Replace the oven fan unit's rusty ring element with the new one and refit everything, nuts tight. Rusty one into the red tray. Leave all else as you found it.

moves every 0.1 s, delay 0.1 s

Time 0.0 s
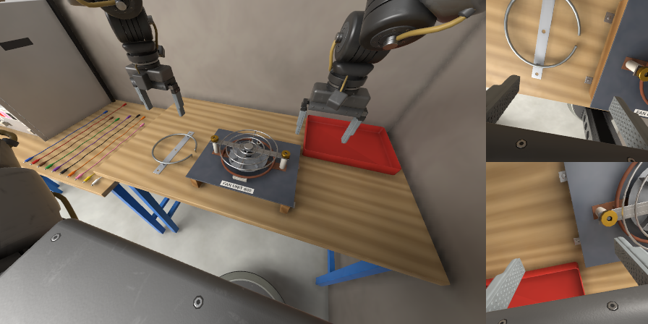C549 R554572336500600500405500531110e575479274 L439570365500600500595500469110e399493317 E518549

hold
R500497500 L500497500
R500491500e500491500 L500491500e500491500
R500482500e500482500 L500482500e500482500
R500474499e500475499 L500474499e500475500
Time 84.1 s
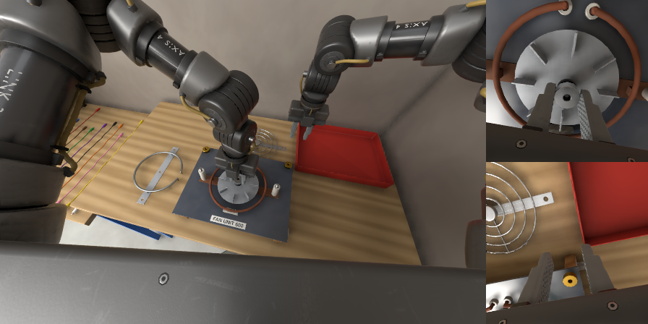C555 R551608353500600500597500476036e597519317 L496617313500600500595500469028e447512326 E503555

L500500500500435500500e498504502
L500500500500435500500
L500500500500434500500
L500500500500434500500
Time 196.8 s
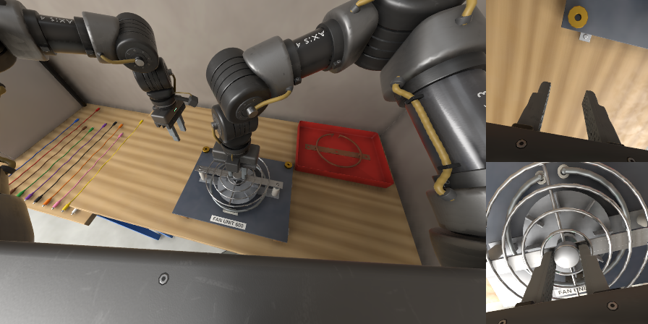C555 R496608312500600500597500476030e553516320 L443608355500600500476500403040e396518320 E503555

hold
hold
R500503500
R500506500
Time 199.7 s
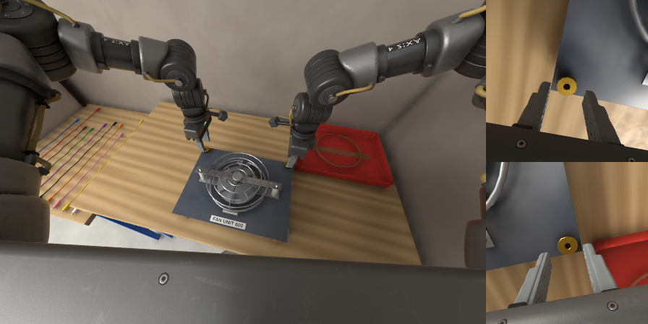C555 R542617332500600499523501597040e594518317 L464618351500600500476500403040e412524328 E503555

hold
hold
hold
R499508500 L500508500
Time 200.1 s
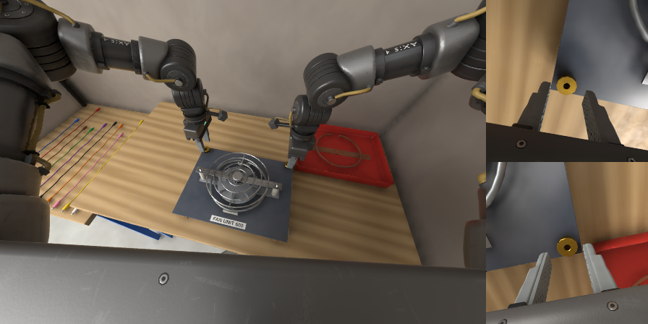C555 R543618332500600499523500597040e594519318 L464618351500600500476500403040e412524328 E503555

R499516500 L500516500
R500519500 L500519500
R500514501 L500515501
R500508500 L500508500
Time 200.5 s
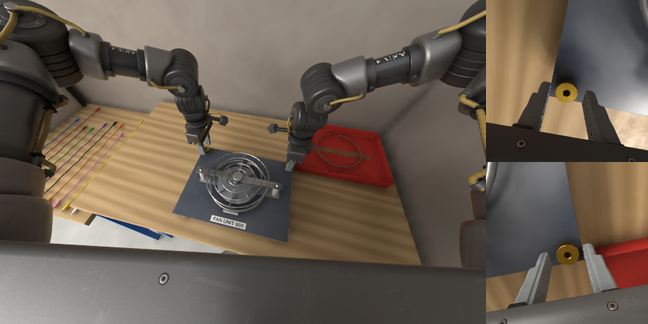C555 R542623332500600499523501597040e594522319 L464624351500600500476500403040e413528329 E503555

R500503500501500501482 L500503499500499500482
R500500499 L500500499
hold
hold
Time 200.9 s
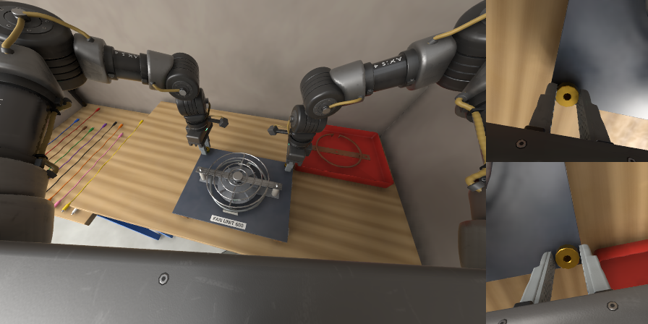C555 R542625332499600500523500597026e594524320 L464625351500600500477500403026e413529330 E503555

hold
L500499500500500500496
R500500500500500500496
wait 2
R500488500 L500491500
R500476499500499500500 L500480499e499485496
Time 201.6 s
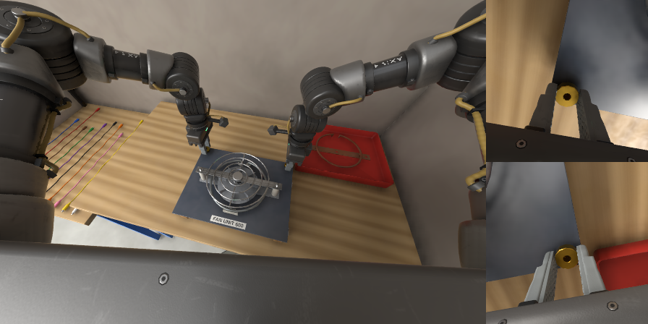C555 R542625332499600500523500597025e594524320 L464625351500600500477500403025e413529330 E503555

R498462496500494500500e500469489 L500468495500497500500e497476493
R496458491500487499500 L500462487500491500500e496474491
R491465484500472500500 L501466474500480500500e491477490
R487479477500458500500 L502475462500470500500e492478490
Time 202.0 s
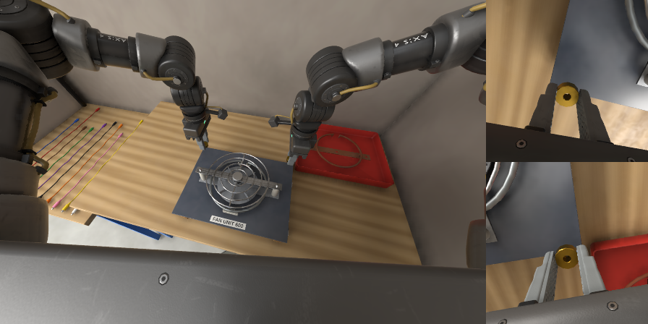C555 R542612331500600500515500599025e594514316 L464614349500600500482500402025e411522327 E503555

R484489472500447500500 L502483454499462500500e494479490
R482492468500441500500 L504487450499458500500e496482492
R481494466499439500500 L503490451499460500500e498488494
R481494466499439500500 L502493457499466500500e500491496
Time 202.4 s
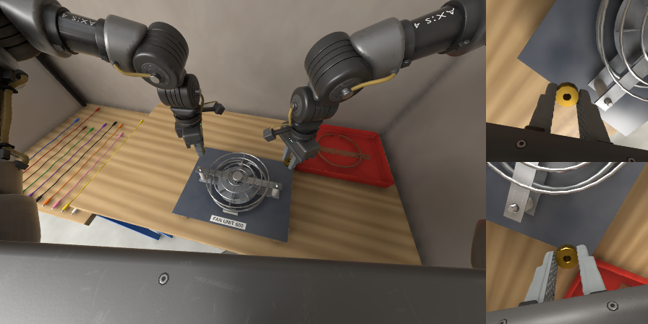C555 R536606321500600500451499587025e590507314 L465606333500600501529500404025e409513323 E503555

R482494469500442500500 L502501471499477500500
R484496472500447500500 L502508483499486500500
R488502480500460500500 L501511493
R492509487499474500500 L500509498
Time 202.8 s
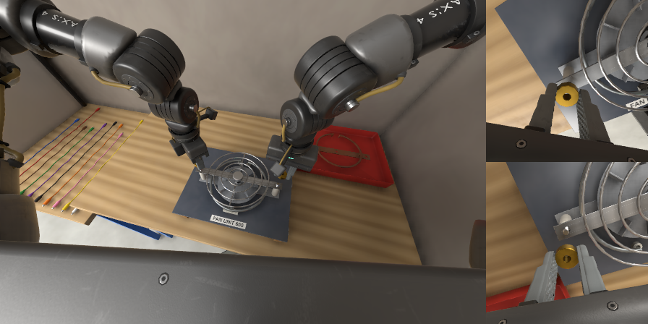C555 R529604309500600500404500527025e582503314 L466606320500600500560500420025e410512323 E503555

R496511494499488500500 L500506500
R499510497500496500500
L500500499500499500500
hold
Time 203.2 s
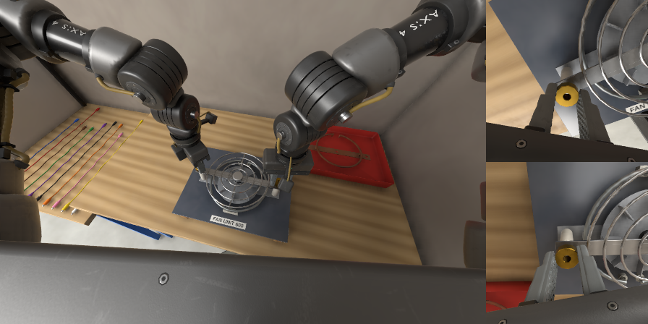C555 R527607305500600500400500504025e578505316 L466608320500600500561500421025e410514324 E503555

R500500500
hold
hold
R500501499500494500500 L500501500500495500500
R500502499500488500500 L500502500500489500500
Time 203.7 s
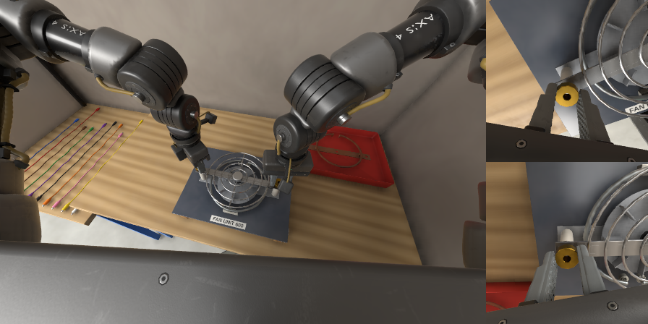C555 R527608305500600500400500504025e578506316 L466608319500600500562500421025e410514324 E503555

R500503500500485500500e498500501 L500502500500485500500
R500502500500490500500 L500502499500489500500
R500501500500515500500 L500502499500515500500
R500501500500543500500 L500501499500544500500
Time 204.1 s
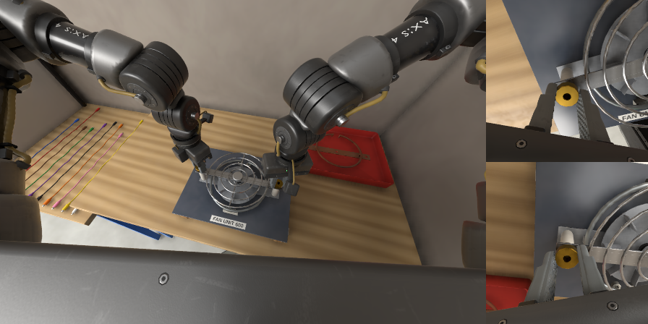C555 R527609305500600500401500488026e578506316 L466609320500600500573500432026e410515324 E503555

R500501500500561500500e499500499 L500501499500562500500e500500500
R500501500500566500500 L500501499500566500500
R500501500500567500500 L500501499500567500500
R500501500500567500500e499499500 L500501499500567500500e501500500
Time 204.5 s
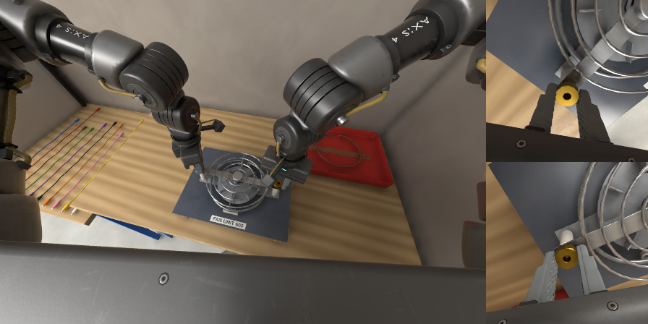C555 R527609305500600500415500553025e578506316 L466609320500600500514500401025e410515324 E503555

R500501500500566500500 L500501499500566500500
R500501500500567500500 L500501499500567500500
R500501500500566500500e499499499 L500501499500567500500e501500500
R500501500500566500500 L500501498500567500500
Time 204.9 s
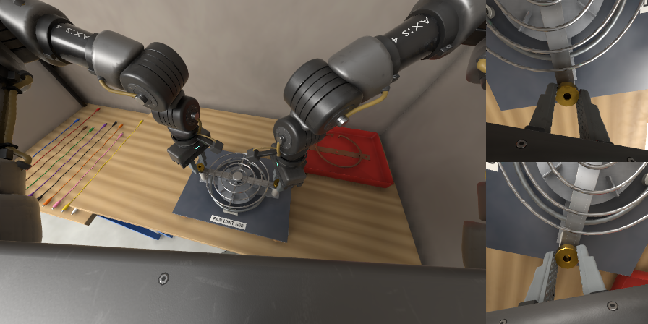C555 R527609305500600500489500599025e578506316 L466609320500600500432500427025e410515324 E503555

R500501500500566500500 L500501498500567500500
R500501500500566500500e498499499 L500501498500567500500e501500500
R500501500500566500500 L500501498500567501500
R500501500500567500500 L499501498500568501500
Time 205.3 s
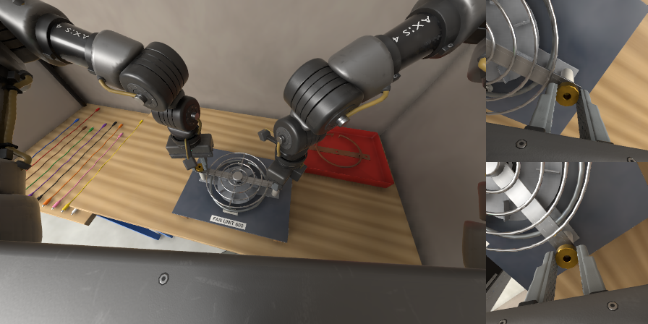C555 R527609305500600500570500571025e577505316 L466609320500600500400500507025e410515324 E503555

R500501500500566500500e498499500 L499501498500566501500e500500500
R500501500500566500500 L499501498499566500500
R500501500500565500500e498498499 L499501498499566501500
R500501500500566500500 L499501499500567501500
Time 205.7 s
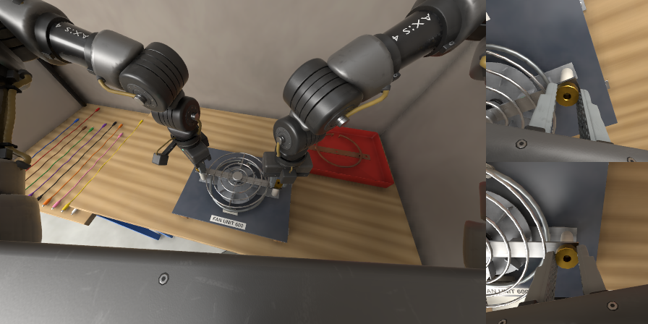C555 R527609305500600500599500490025e576504315 L466609320500600501443500582025e410515324 E503555

R500501500500566500500 L499501499500567501500e501499500
R500501500500566500500 L499501499500567500500
R500501500500566500500e498498499 L499501499500567500500
R500501500500566500500 L499501499500567501500
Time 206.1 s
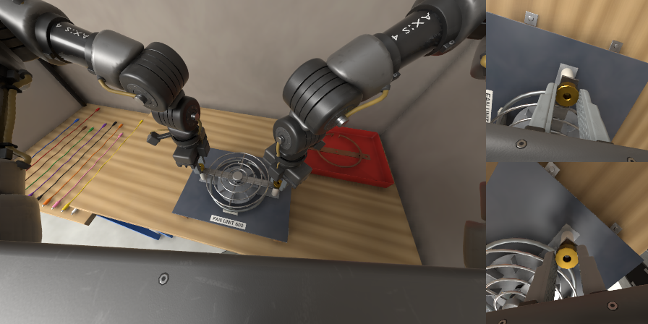C555 R527609305500600500545500411025e576504315 L466609320500600500539499592025e410515324 E503555

R500501500500566500500 L499501499500567501500e502498500
R500501500500562500512 L499501499500562501512
R500501500500541500500 L499501499500541500500
R500501500500518500500 L499501499500518500500
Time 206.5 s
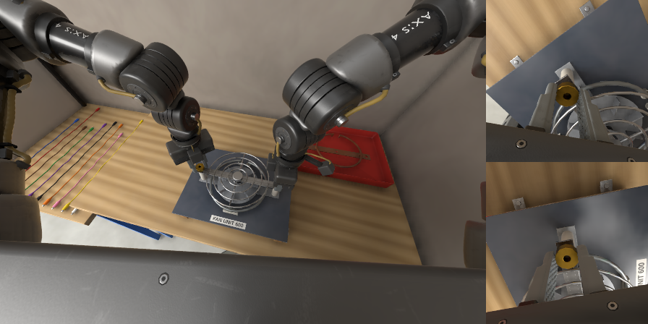C555 R527609305500600500471500404025e576503315 L466609320500600500592499539025e410514324 E503555

hold
R500500500500496500500 L500500500500496501500
R500500499500475500500e499497499 L501500500500475501500
R500500499500452500500 L501500500500452500500
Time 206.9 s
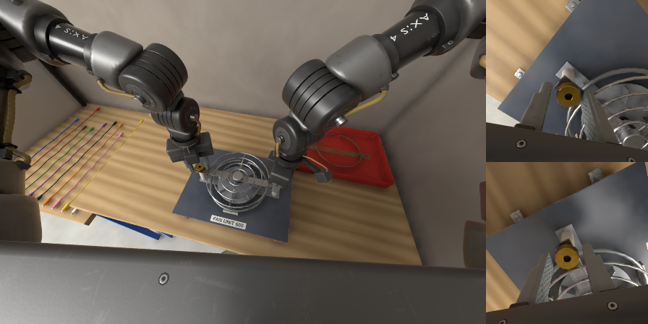C555 R527609305500600500457500410037e576504315 L466610319500600500597500525037e410515324 E503555

R500499500500438500500 L500500500500438499500e498500500
R500499500500434500500 L499500500500434499500
R500500500500434500500e501500500 L500500500500434500500e500497500
R500501500500435500500 L500500500500435500500
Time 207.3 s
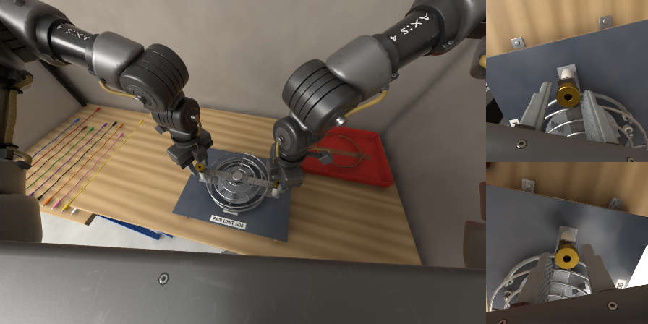C555 R527609305500600500529500404037e576504315 L466610320500600500555499584037e410515324 E503555

R500500500500434500500 L501499500500434500500
R500499500500435500500e501501501 L500499500500435500500e499500500
R500499500500435500500 L500500500500435500500
R500500500500433500500e501500500 L500500500500434500500e500499500
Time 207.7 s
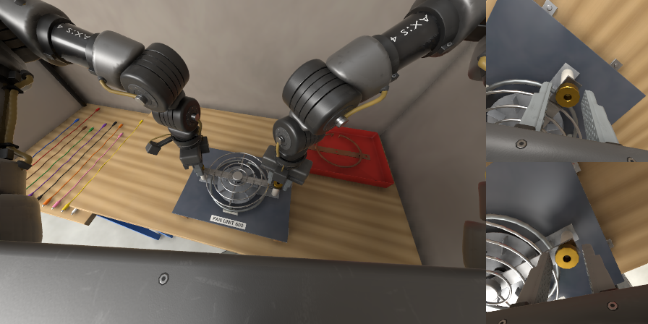C555 R527609305500600500592500461037e576505316 L466609320500600500470500595037e411515325 E503555

R500500500500434500500 L500500499500434499500
R500500500500434500500 L500500500500434499500e498499499
R500500500500435500500 L500500500500434500500
R500500500500434500500e501500500 L500500500500434500500
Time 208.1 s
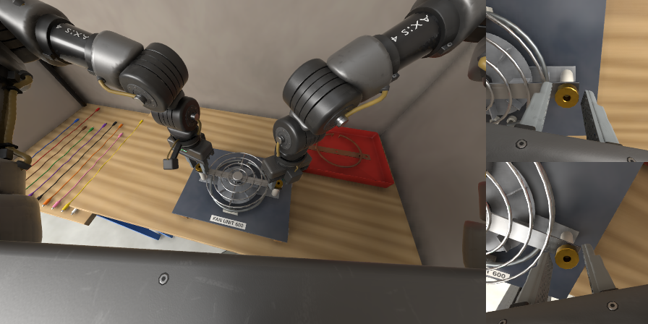C555 R527609305500600500588500548037e577505316 L466610319500600500407500536037e410515324 E503555

R500500500500434501500 L500500499500434500500
R500499499500434500500 L500500500500434500500e500499500
R500499499500434500500 L500499500500434500500
R500500499500434500500e499500500 L500499500500434500500
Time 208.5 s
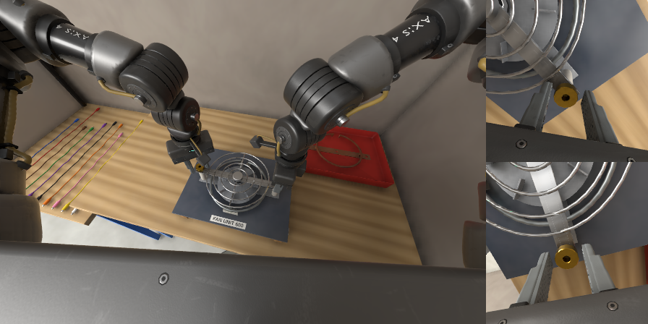C555 R527609305500600500518500598037e577506316 L466610319500600500413500451037e410515324 E503555

R500501500500434500500 L500500499500434500500
R500500500500434500500 L500500500500435500500e500499500
R500500500500434500500 L500500500500434500500
R501500500500435500500e500500500 L500500500500434500500
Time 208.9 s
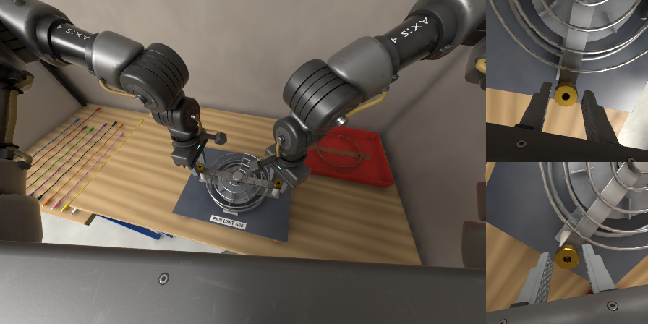C555 R527609305500600500435500576037e577506316 L466609319500600500484500401037e411515325 E503555

R500500500500435500500 L501500499500434499500
R500499500500439500485 L500500500500439499485e499499499
R500500500500459500500 L500500500500459500500
R500500500500482500500
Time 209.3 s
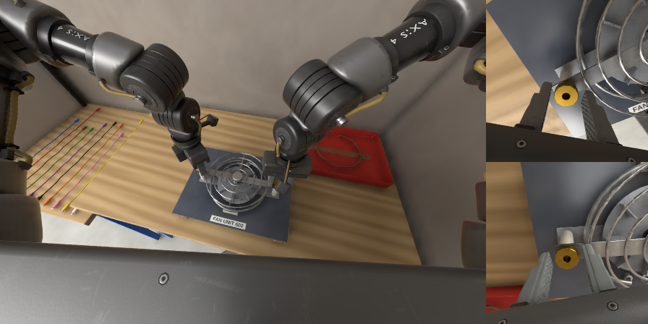C555 R527609305500600500400500499037e578507317 L466610319500600500565500424037e410515325 E503555

hold
hold
R500500500500500500500 L500499500500500499494
R500500500500500500494
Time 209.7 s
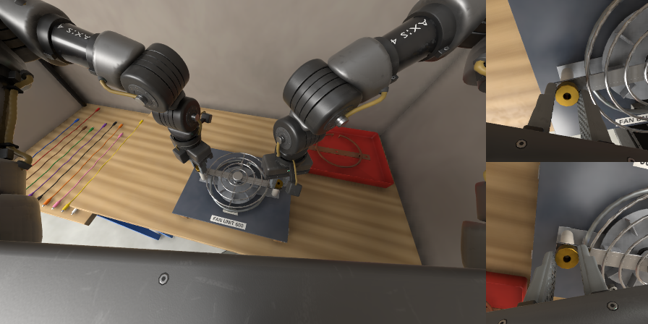C555 R527609305500600500401500483027e578507317 L466610320500600500576500436027e411515324 E503555

hold
hold
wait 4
R500500500500524500500 L500499500500525500500
R500500500500549500500e498496498 L500499500500550500500
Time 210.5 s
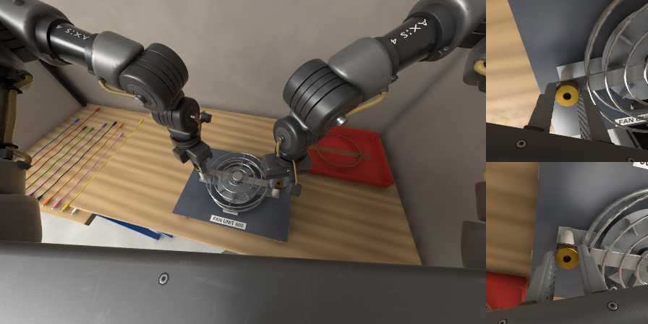C555 R527609305500600500401500483027e578507317 L466610320500600500577500436027e410515324 E503555

R500500500500564500500 L500499500500564500500
R500500500500566500500 L500499499500565500500e502497499
R500500500500566500500 L501499499500565501500
R500500500500566500500 L501499499500566501500
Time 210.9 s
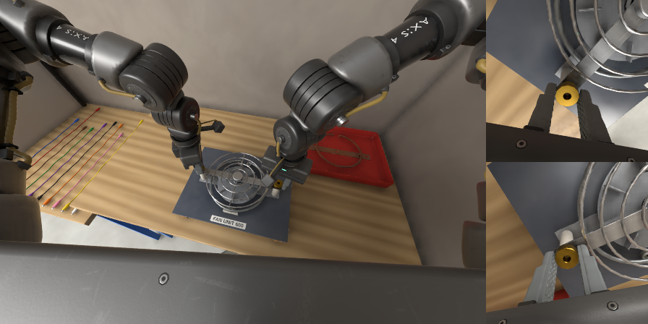C555 R527609305500600500416500554027e578506316 L466610320500600500513500401027e410515324 E503555

R500500500500566500500e499498499 L501499499500566500500
R500500500500565500500 L501499499500566500500
R500500500500566500500 L500499498500567500500e500498499
R500500500500565500500 L500499498499566500500
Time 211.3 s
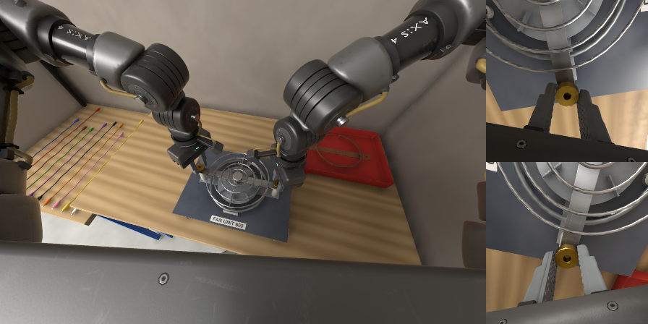C555 R527609305500600500490500599027e577506316 L466610320500600500431500428027e411515325 E503555

R500500500500566500500e498498499 L500499498499566500500
R500500500500566500500 L500499498500565500500
R500500500500567500500 L500499498500566500500e501497499
R500500500500566500500 L499499498500567501500
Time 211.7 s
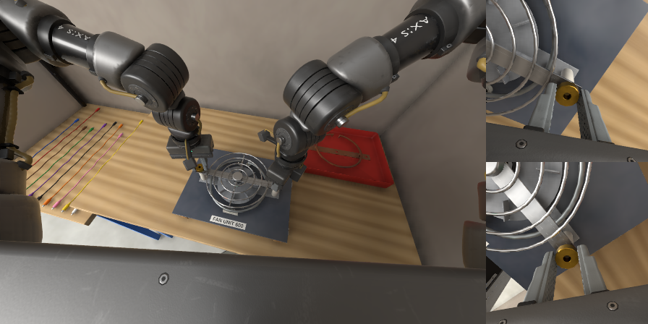C555 R527609305500600500570500571027e577505316 L466610320500600500400500508027e410515324 E503555

R500500500500566500500e498497498 L499499498500566501500
R500500500500566500500 L499499498500566501500
R500500500500566500500 L499499498500565501500
R500500500500565500500e498498499 L499499498500566501500e501498499
